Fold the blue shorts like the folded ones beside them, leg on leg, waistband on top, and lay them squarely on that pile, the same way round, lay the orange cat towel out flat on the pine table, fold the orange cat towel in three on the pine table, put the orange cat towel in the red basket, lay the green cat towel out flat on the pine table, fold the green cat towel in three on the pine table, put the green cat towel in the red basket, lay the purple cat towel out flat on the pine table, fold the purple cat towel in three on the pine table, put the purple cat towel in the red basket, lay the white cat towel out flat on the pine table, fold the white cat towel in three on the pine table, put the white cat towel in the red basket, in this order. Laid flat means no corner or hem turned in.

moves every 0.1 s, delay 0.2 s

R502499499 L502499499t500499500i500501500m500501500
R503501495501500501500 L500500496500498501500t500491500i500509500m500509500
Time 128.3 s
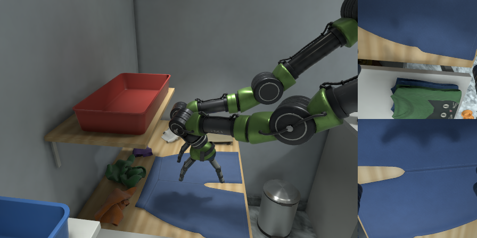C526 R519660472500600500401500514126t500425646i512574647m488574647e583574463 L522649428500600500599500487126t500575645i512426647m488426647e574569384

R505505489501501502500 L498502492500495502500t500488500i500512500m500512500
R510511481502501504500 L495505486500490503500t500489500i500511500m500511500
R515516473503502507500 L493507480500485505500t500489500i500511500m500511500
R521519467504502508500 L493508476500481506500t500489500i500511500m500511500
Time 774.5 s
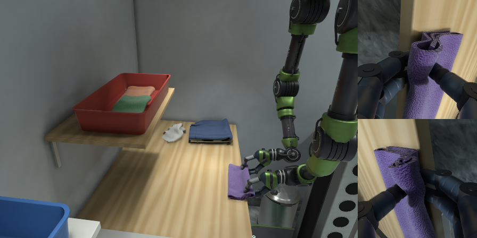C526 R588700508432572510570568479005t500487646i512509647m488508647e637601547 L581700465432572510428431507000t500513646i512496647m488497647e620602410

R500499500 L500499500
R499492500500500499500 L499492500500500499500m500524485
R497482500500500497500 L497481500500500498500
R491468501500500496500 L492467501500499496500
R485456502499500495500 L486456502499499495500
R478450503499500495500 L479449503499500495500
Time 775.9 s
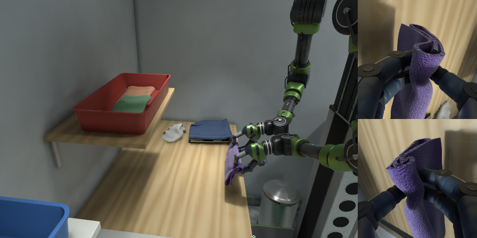C526 R571666510441580509578559479004t500487646i512510647m488508647e661593564 L565666467441580508420441507000t500513645i512496646m488497646e633595386

R469451505500500499500 L469451504500500499500
R469451505 L469451504t500467480
R469451505500500499500 L469451503500500499500
R469450505 L469450504499500499500
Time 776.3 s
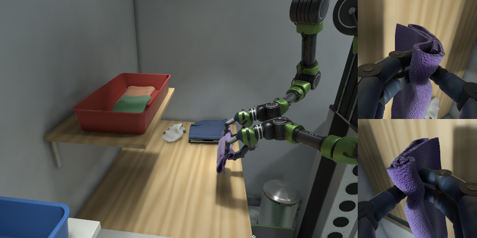C526 R560649511443582508579557478004t500487646i512510647m488508647e669593558 L554649469443581508419442508000t500513645i512496646m488497646e640595389

R469450505500500499500 L469450504499500499500
R470450504500500499500 L470450504500500499500
R470450504 L471450504500500499500
R471450504500500499500 L471450503
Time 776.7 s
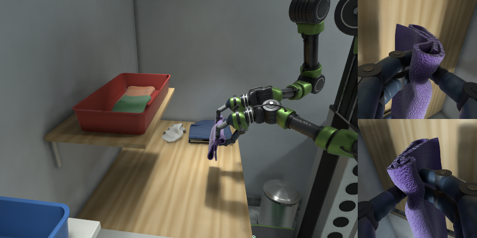C526 R549632513444582508580556478004t500488646i512510647m488508647e669595549 L543632470444583508418444508000t500513645i512496646m488497646e642597396

R472449504 L472449503
R474449504 L473449503
R475448504 L475448503
R477447504 L476447503
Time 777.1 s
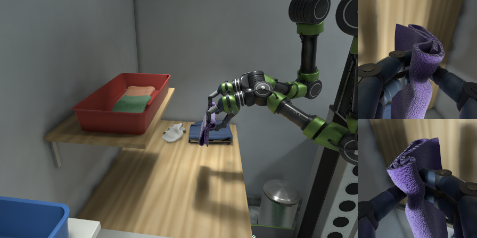C526 R539615514445583508581555478004t500488645i512510647m488508647e660599541 L533615471445583508417444508000t500512645i512496646m488497646e637600406

R478446503 L478446503
R479446503 L478446503
R479446503 L479446503
R478446503 L478446502
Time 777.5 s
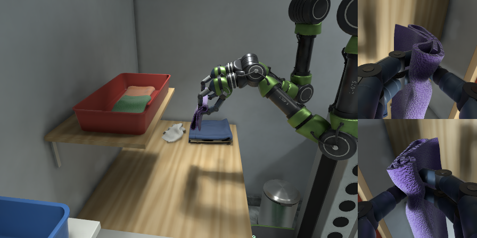C526 R530597515445583508581555478004t500488645i512510647m488508647e646602533 L524597472445583508417444508000t500512645i512496646m488497646e627602417

R477447503 L478446503
R476448503500501501500 L476448503
R474449504 L473449503
R470451504 L470451503
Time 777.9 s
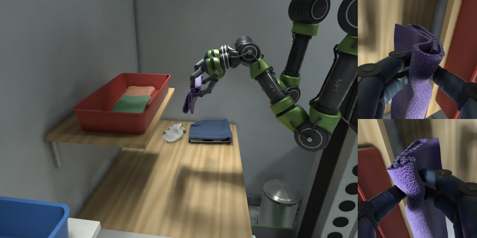C526 R521577516445583508581555479004t500488645i512510647m488508647e622601525 L515577474445583508417444508000t500512645i512496646m488497646e608600432

R467453505 L467453504
R463456505 L463456505
R461459506 L461459505
R462464506 L462464505
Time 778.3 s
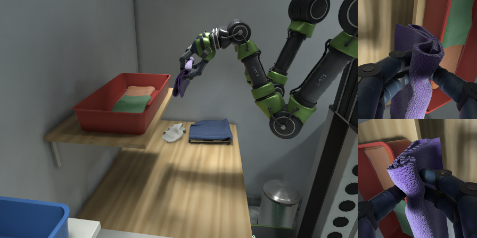C526 R512563517445583508580556478004t500488645i512510647m488508647e606596522 L506563475445583508417444508000t500512645i512496646m488497646e594595440

R465470505 L465470505
R471477504 L471477503
R479483503 L479483502
R488489502 L488489501
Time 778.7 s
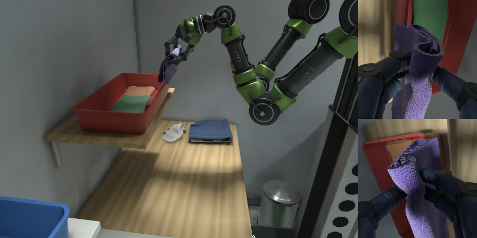C526 R498550519445583509580556478004t500488645i512510647m488508647e588587520 L492550477445583508417444508000t500512645i512496646m488497646e578586448

hold
hold
hold
hold
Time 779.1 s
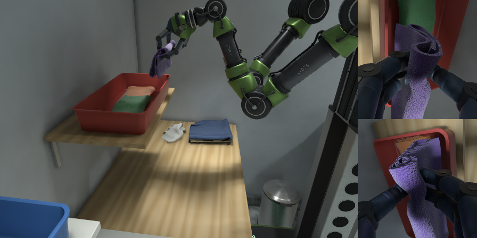C526 R492546520445583509580556478004t500488645i512510647m488508647e582583519 L486546477445583508417444508000t500512645i512496646m488497646e572582449

hold
hold
hold
hold
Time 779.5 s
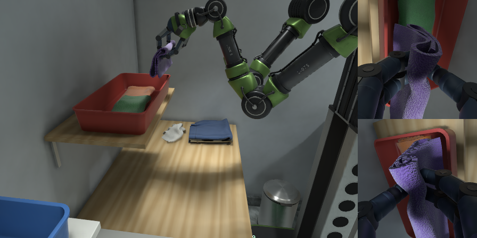C526 R492546520444583509580556478004t500488645i512510647m488508647e582583519 L486546477445583508418444508000t500512645i512496646m488497646e572582449

hold
hold
hold
hold
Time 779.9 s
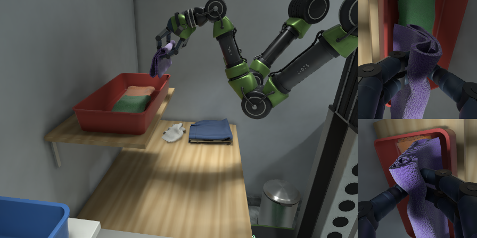C526 R492546520444583509580556478004t500488645i512510647m488508647e582583519 L486546477445583508418444508000t500512645i512496646m488497646e572582449

hold
hold
hold
hold
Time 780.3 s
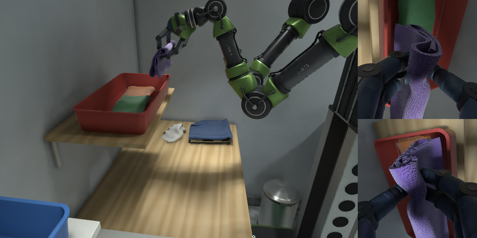C526 R492546520444583509580556478004t500488645i512510647m488508647e582583520 L486546477445583508418444508000t500512645i512496646m488497646e572582449

hold
hold
hold
hold
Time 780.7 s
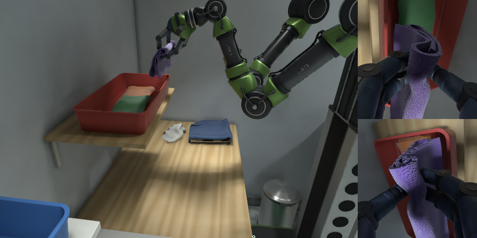C526 R492546520444583509580556478004t500488645i512510647m488508647e582583519 L486546477445583508418444508000t500512645i512496646m488497646e572582449

hold
hold
hold
hold
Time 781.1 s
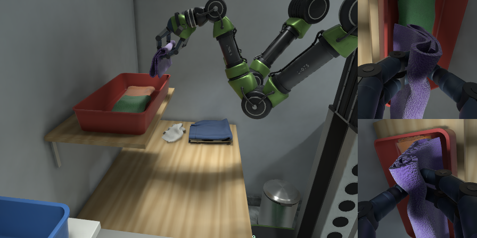C526 R492546520444583509580556478004t500488645i512510647m488508647e582583519 L486546477445583508418444508000t500512645i512496646m488497646e572582449

hold
hold
hold
hold
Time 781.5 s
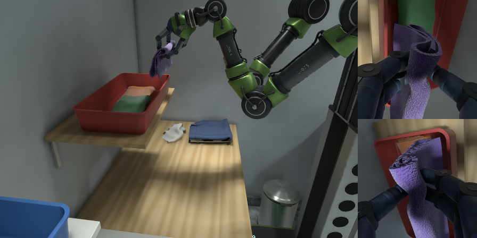C526 R492546520444583509580556478004t500488645i512510647m488508647e582583519 L486546477445583508418444508000t500512645i512496646m488497646e572582449

hold
hold
hold
hold
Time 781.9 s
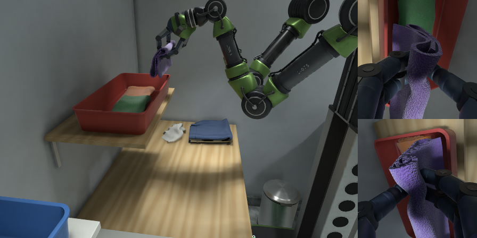C526 R492546520444583509580556478004t500488645i512510647m488508647e582583519 L486546477445583508418444508000t500512645i512496646m488497646e572582449

hold
hold
hold
hold
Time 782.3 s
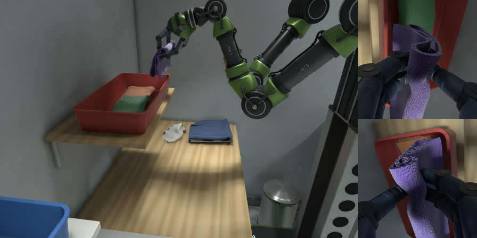C526 R492546520444583509580556478004t500488645i512510647m488508647e582583519 L486546477445583508418444508000t500512645i512496646m488497646e572582449

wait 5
R500499500 L500499500
R495499500 L495499500
R488499501 L488499501
R479500503 L479500502
R471501504499500499500 L471500504
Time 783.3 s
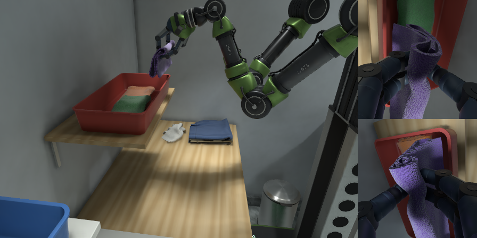C526 R490546520444583509580556478004t500488645i512510647m488508647e581582520 L484546477445583508418444508000t500512645i512496646m488497646e571581449

R466502505 L466501505500500500500
R465501505 L465502505
R465502505 L465502504
R466502505500500500500 L466502504500500500500
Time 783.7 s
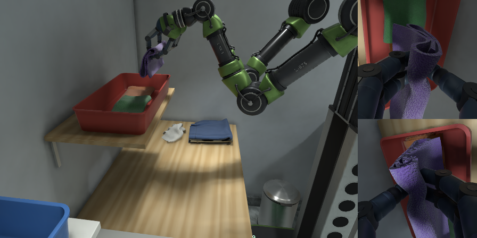C526 R481546521446584508581555478004t500488645i512510647m488508647e577580520 L475546479445583508417445508000t500512645i512496647m488497646e568579449

R466503505 L466503504
R466505505500499500500 L466504505
R466507505 L466507505
R466509505 L466508505
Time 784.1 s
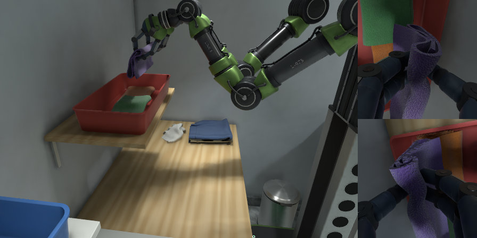C526 R468548523446584508581554478004t500488645i512510647m488508647e572575522 L462548480446584507417445508000t500512645i512496647m488497646e562574450

R467511505 L467511505
R468513505 L468512504
R469515505 L469515504
R471517504 L470517504
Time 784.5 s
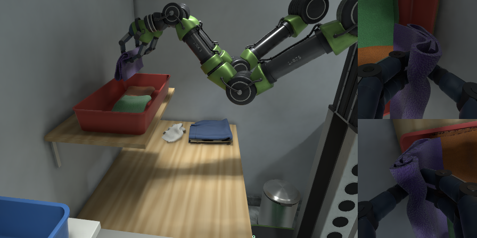C526 R455552525446584507581554478004t500488645i512510647m488508647e566569523 L449552482446584507417445508000t500512645i512496647m488497646e556568450

R474521504 L474521504
R478525503 L478524503
R488529502 L488528502
R497532500 L497530500500500500500
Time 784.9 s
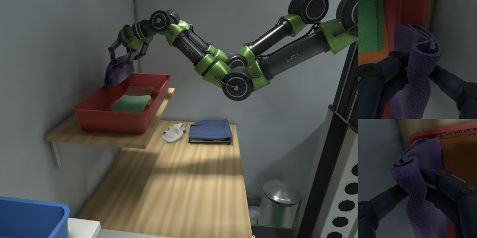C526 R446558526446584507581554478004t500488645i512510647m488508647e564567524 L440558484446584507417445508000t500512645i512496647m488497646e554565450

R506534499499500500500 L506531499
R512534498499500499500 L511529498500500499500
R517531497499500497500 L517527497500500498500
R521529497500500496500 L521524496500500496500
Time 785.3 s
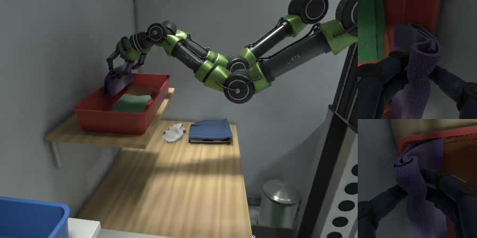C526 R444569526446584507581554478004t500488645i512510647m488508647e566569524 L438568484446584507417445508000t500512645i512496647m488497646e555567449

R525526496499500495500 L525523496499500494500
R527524496499500494500 L526521496499500493500
R526522496499501492500 L526519496499500492500
R524518497499501492500 L524516496499500493500
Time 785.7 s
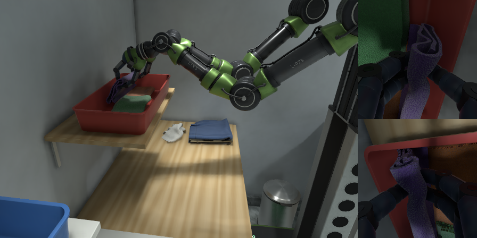C526 R451579525450587506584550478004t500488645i512510647m488508647e572575524 L445577483450586507414450508000t500512645i512496647m488497646e560573447

R519513497499500493500 L520511497499500494500
R515510498499500495500 L515509498499500495500
R509504499 L509504499
L505502499
